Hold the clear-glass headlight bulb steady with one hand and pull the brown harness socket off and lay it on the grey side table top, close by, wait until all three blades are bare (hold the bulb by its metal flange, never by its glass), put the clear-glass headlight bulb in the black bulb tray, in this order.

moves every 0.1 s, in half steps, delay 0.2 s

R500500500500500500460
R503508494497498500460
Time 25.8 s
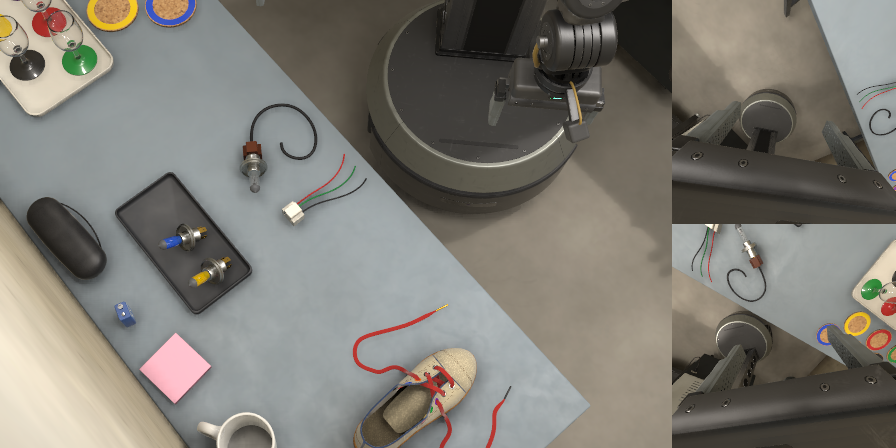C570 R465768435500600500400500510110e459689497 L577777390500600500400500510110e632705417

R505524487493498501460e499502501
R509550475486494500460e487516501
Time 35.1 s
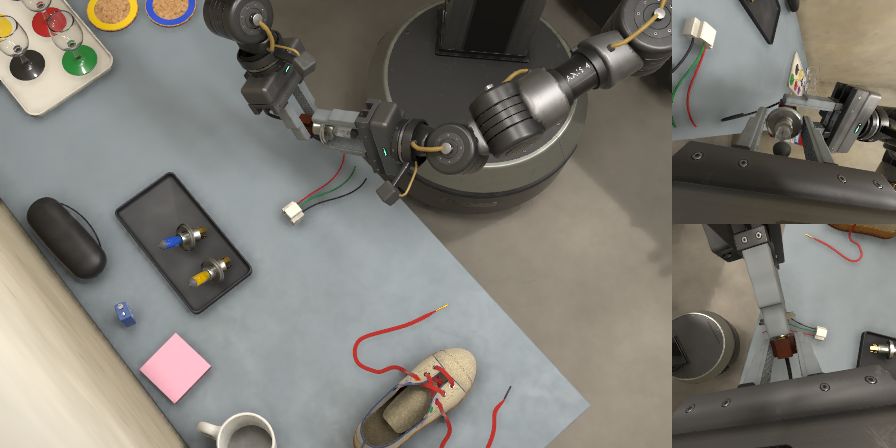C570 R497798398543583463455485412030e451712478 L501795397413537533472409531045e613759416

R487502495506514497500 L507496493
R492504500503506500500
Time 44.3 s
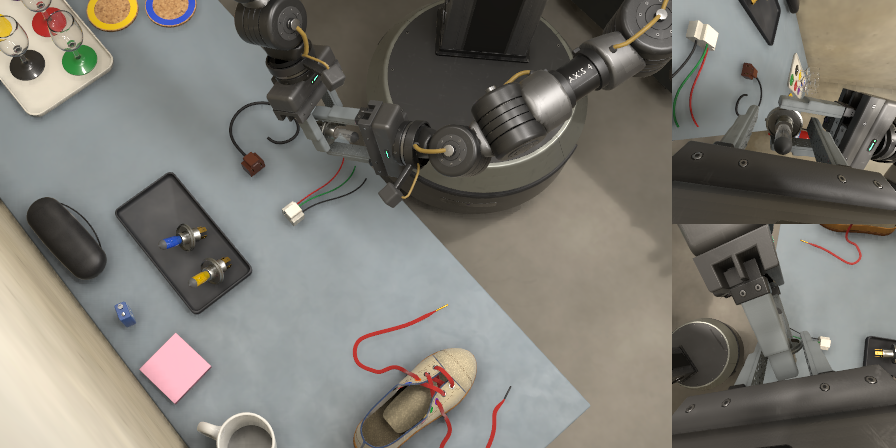C570 R506796394538585464450486415044e457706470 L502795396413537533473409531066e613759416

R493502504 L561474477500500500540e572488462
R476506504500506500500 L577466471500500500540e586484459
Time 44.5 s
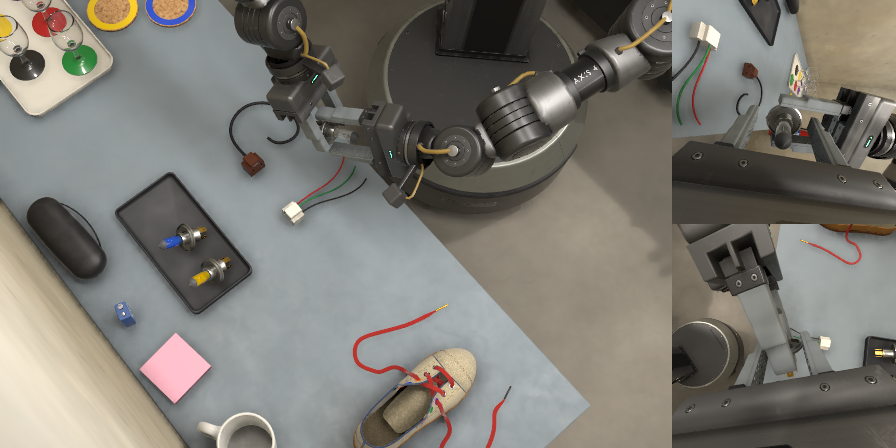C570 R506796394538585464450486415044e457706470 L504794395413537533472409531066e615759414

R455510502499516499500 L583464471500500500540e587484464
R428512491497534497500 L573468475501500501530e573488472
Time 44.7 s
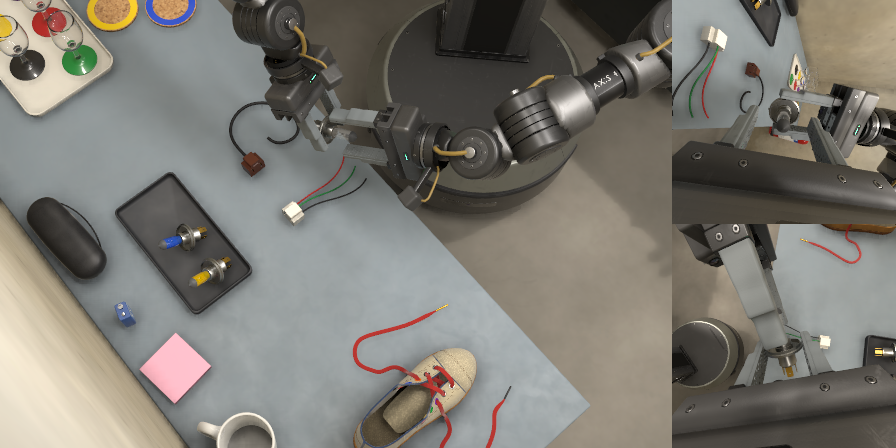C570 R505796394538585464450486415044e456707470 L510791393413537532472409531072e621758411

R406512480494552494500 L551478481e551488481
R388512466495568491500 L529488489500502500500e527488491
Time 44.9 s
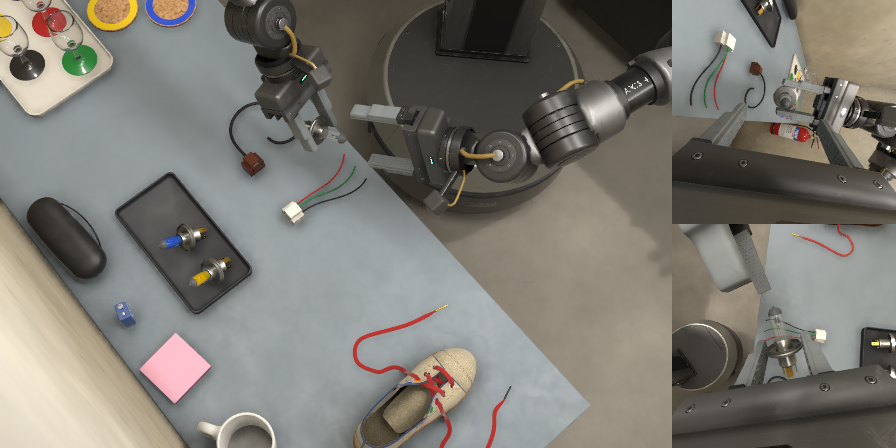C570 R498798394535585460441486420044e453709474 L520787389413537532472409531108e634756406

R381516462493576490500 L513496496e510494496
R376520458493582490500
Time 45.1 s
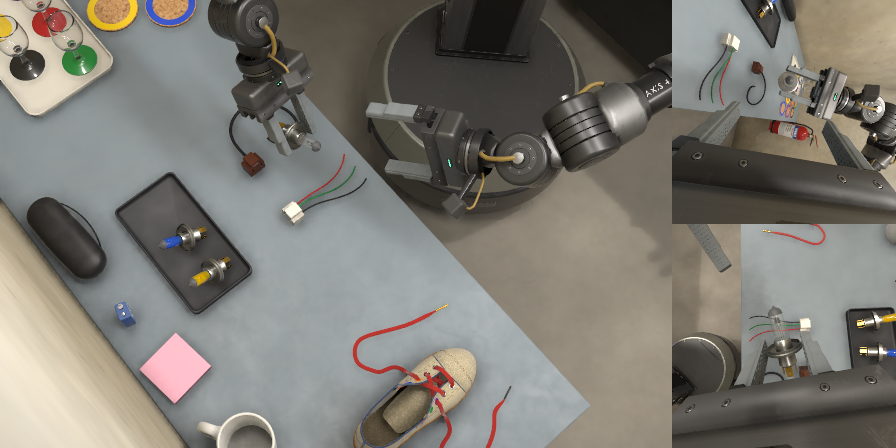C570 R488799391528583451425487435044e450712478 L523786388413537532473409530110e637755405

R378524459492582491500
R379530461492582491500
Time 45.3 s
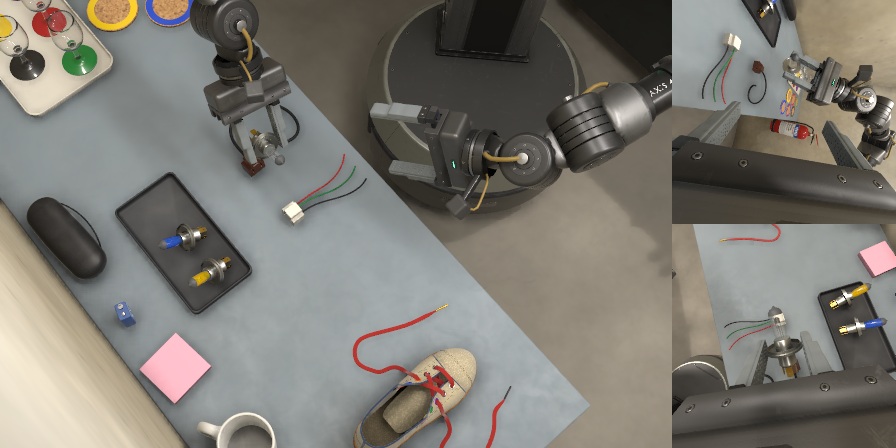C570 R478800388520581445413489452044e449714479 L524786388413537533473409531110e637755405

R378536462492584491500
R382540466493580490500
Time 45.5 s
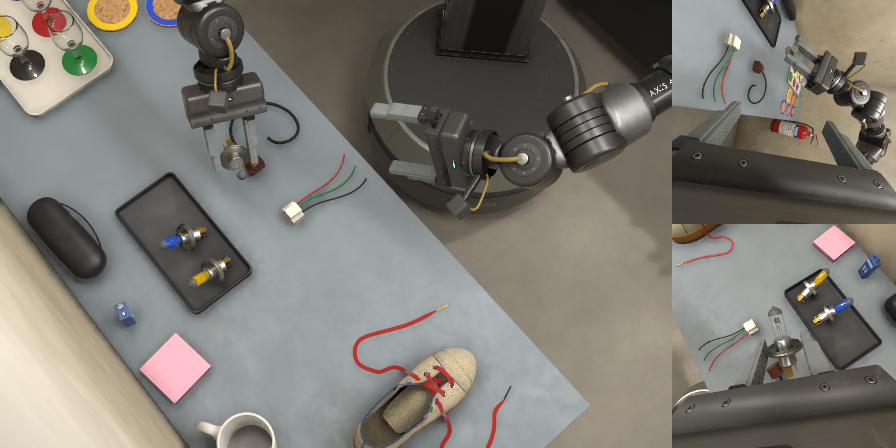C570 R464804383503579439402492484044e447719479 L524786388413537533473409531110e637755405

R390542469495576491500
R406538474493566493500
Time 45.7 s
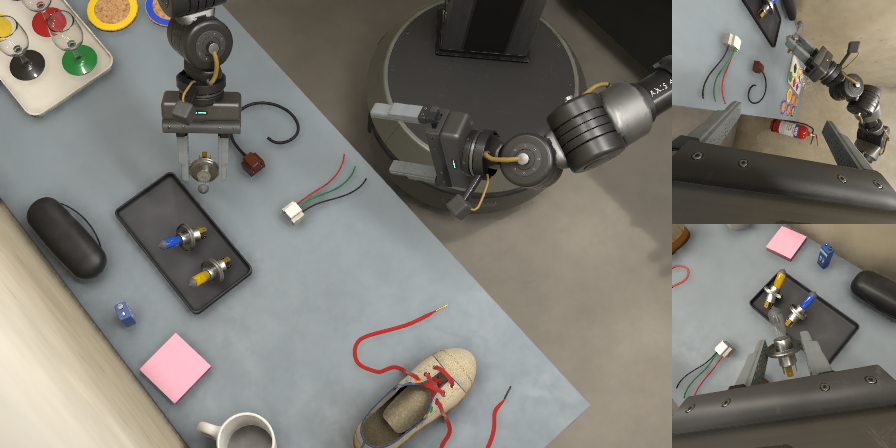C570 R455807380492578438400494505044e448720477 L524786388413537533473409531110e637755405

R432528482496550496500
R462516489497530497500
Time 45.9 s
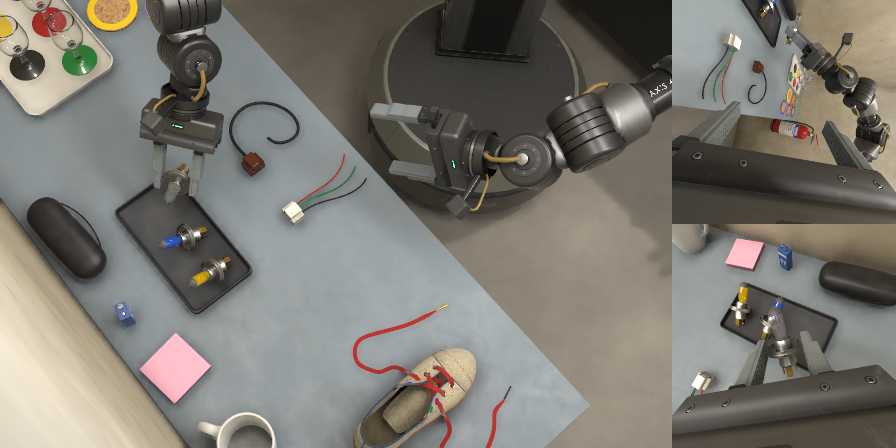C570 R444811378480578440405498530044e449722472 L524786388413537533473409531110e637755405

R485506495
hold
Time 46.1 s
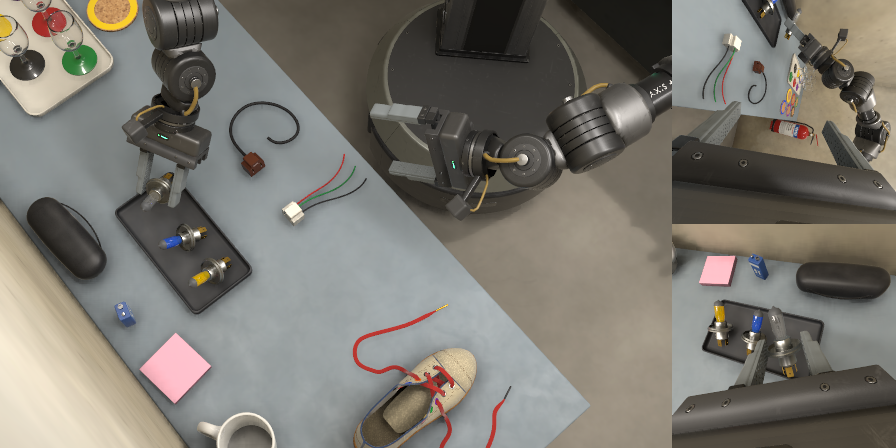C570 R438813376472577443410500544044e450724468 L524786388413537533473409531110e637755405

hold
hold
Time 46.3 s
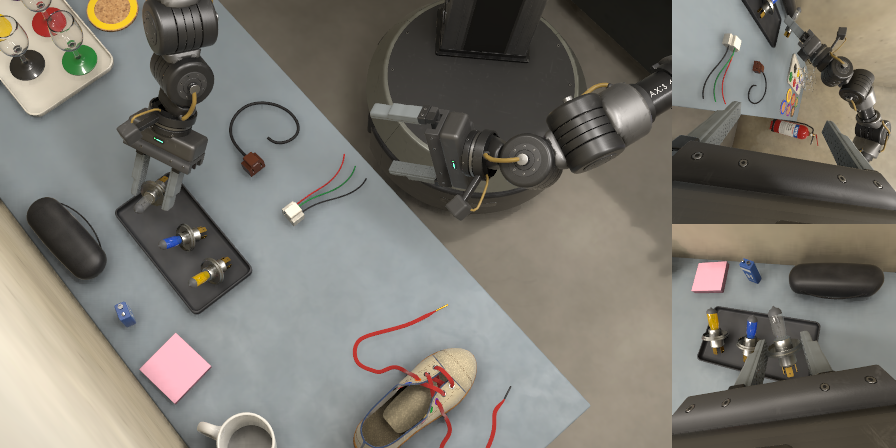C570 R437814376470577444412500547044e451724466 L524786388413537533473409531110e637755405

hold
hold
R503498500
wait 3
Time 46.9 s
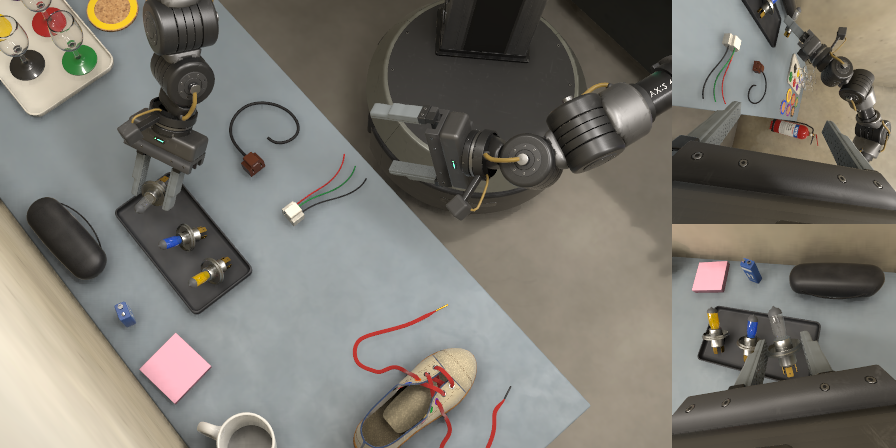C570 R437814376470577443411500546044e451724466 L524786388413537533473409531110e637755405

R500508500
R500518500
R500534500
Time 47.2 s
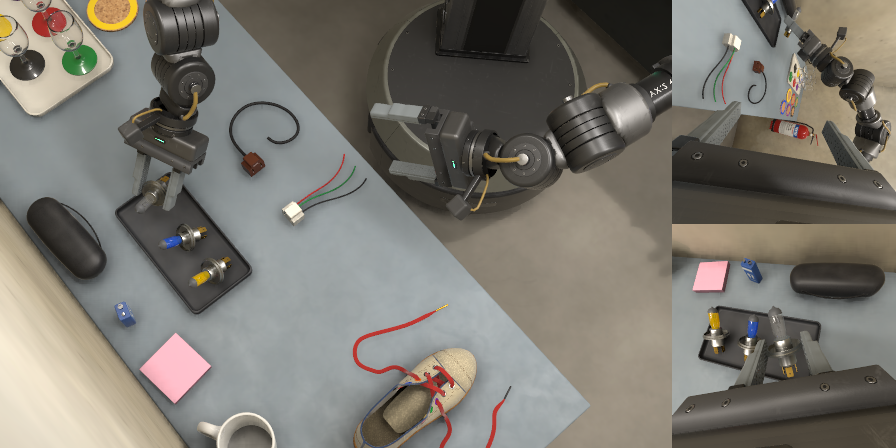C570 R437814376470577443411500546044e451724466 L524786388413537533473409531110e637755405

R500544500
R500548500
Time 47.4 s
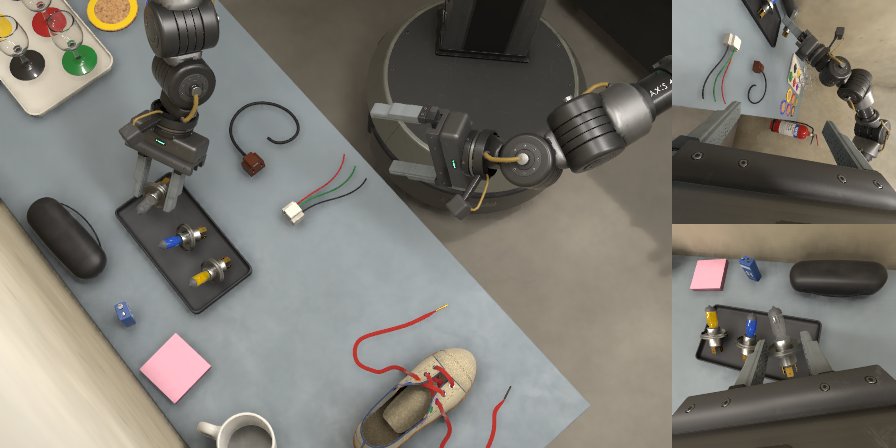C570 R437816376470577443411500546044e451725466 L524786388413537533473409531110e637755405

R500542500
R501530501
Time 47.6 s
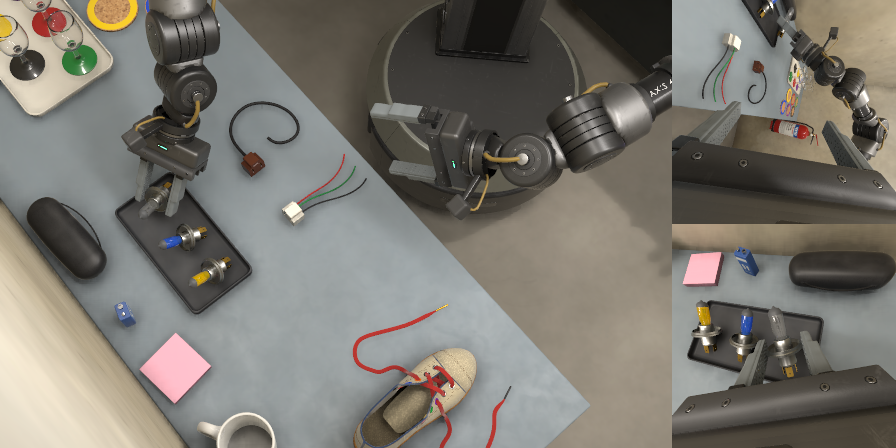C570 R437821376470577444411500546044e451727464 L524786388413537533473409531110e637755405

R501516501
R501506501
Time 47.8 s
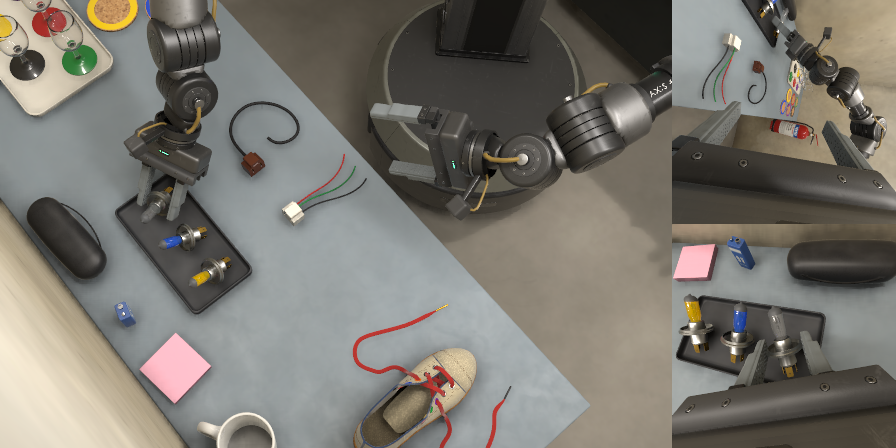C570 R437825375470577444411500546044e452730463 L524786388413537533473409531110e637755405

hold
hold
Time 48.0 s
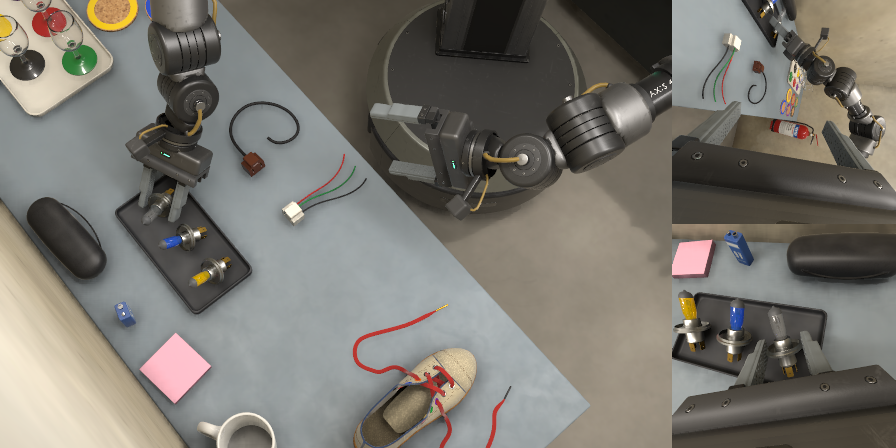C570 R437826376470577443411500546044e452731462 L524786388413537533473409531110e637755405

hold
R500500500500500500514
R500498500500500500510
hold
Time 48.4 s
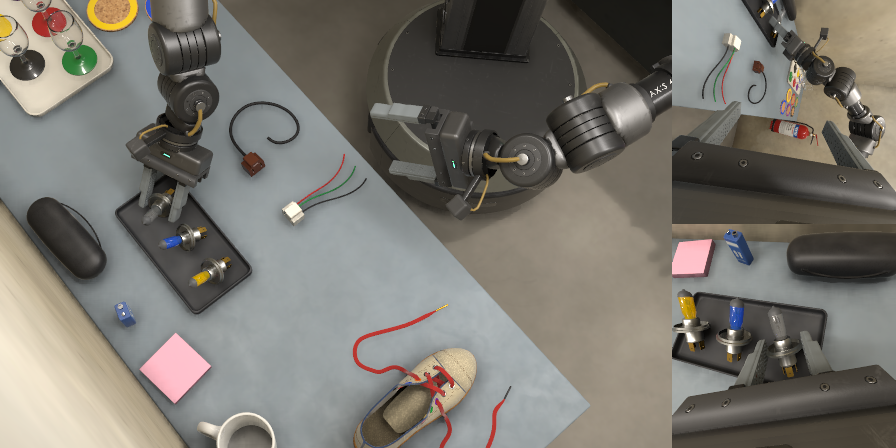C570 R437826376470577443411500546044e452731462 L524786388413537533473409531110e637755405

hold
R503494506
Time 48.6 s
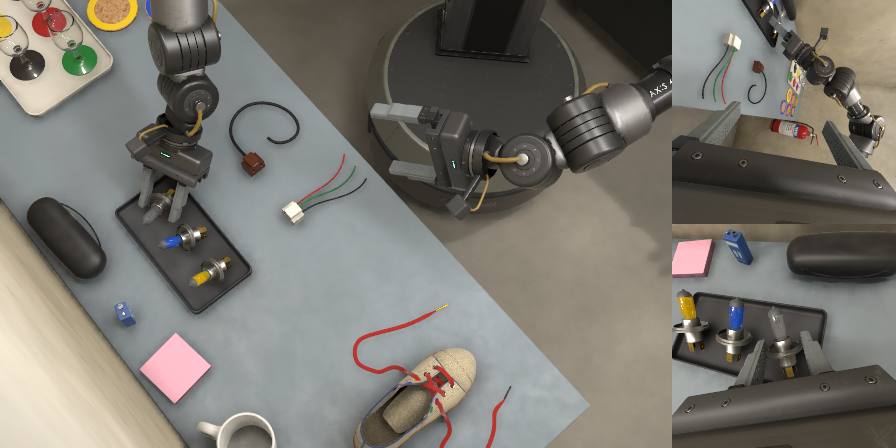C570 R437826376470577443411500546052e452731462 L524786388413537533473409531110e637755405

R505486511
R512468524
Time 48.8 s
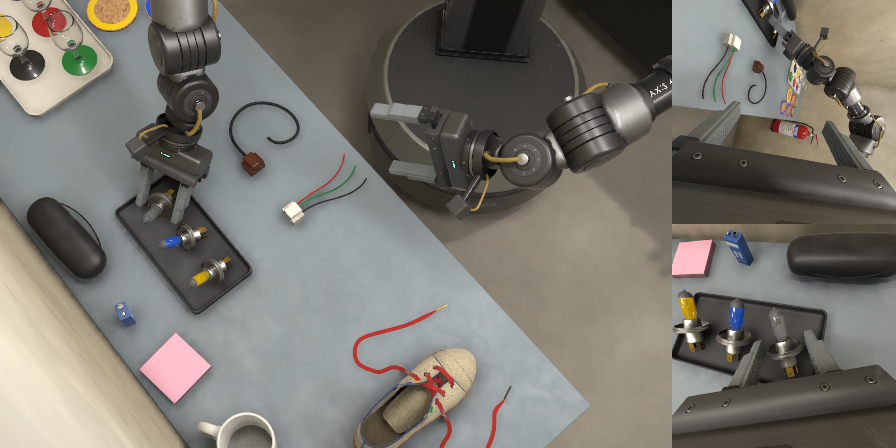C570 R437826376470577443411500546054e452731462 L524786388413537533473409531110e637755405

R519450537
R526436547500500500540
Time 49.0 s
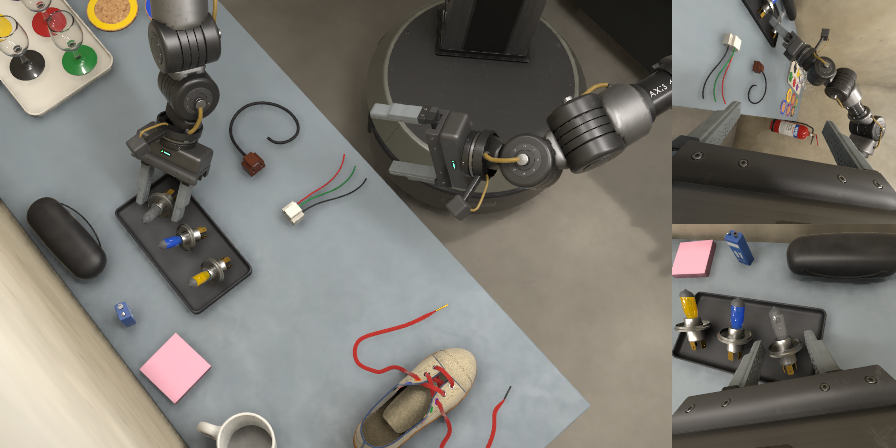C570 R437825376471577444411500546054e451730463 L524786388413537533473409531110e637755405

R527432552500500500540
R525440543500500500540
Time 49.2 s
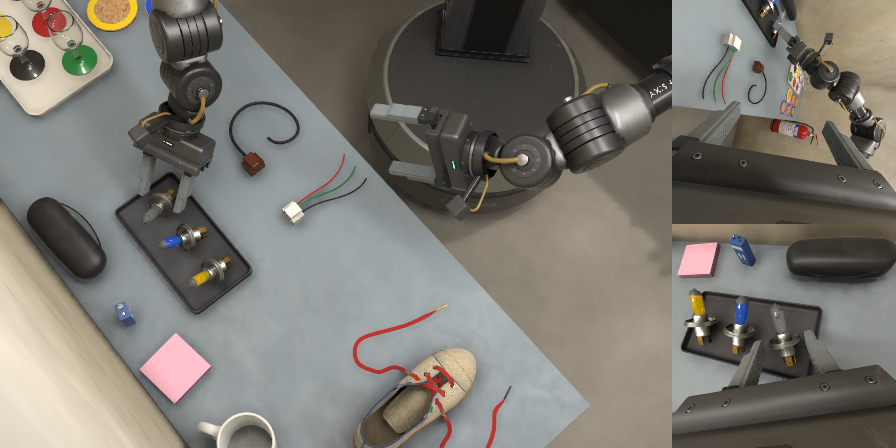C570 R439821380471577443411500546054e450728467 L524786388413537533473409531110e637755405

R518456530500500500540
R510474519501500501534
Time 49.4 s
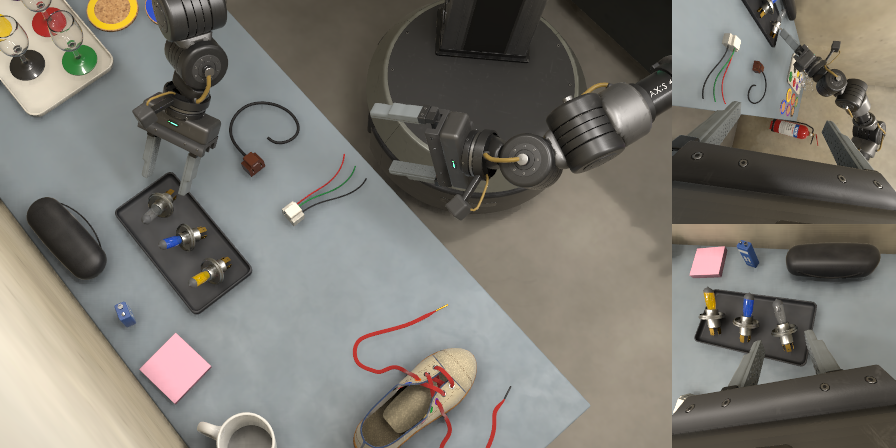C570 R442814385471577443411500546062e448725473 L524786388413537533473409531110e637755405

hold
hold
